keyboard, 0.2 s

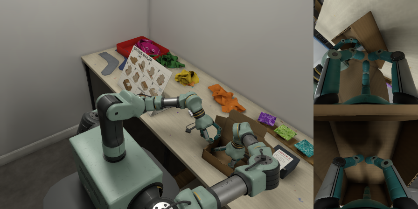R 399 969 735, 3 100 5, -97 4 -24, 70, tips 0 -14 145, 4 5 144, -91 59 131. L 319 904 822, 51 74 -44, -50 67 55, 13, tips 0 14 132, 14 -4 131, -13 -7 133. Base. Camera 984, 2 63 77, 100 -3 0

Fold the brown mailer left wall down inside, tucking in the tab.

R> z12 thumb 0 2 1 index 8 -3 -1 middle -4 -5 -1 L> s1
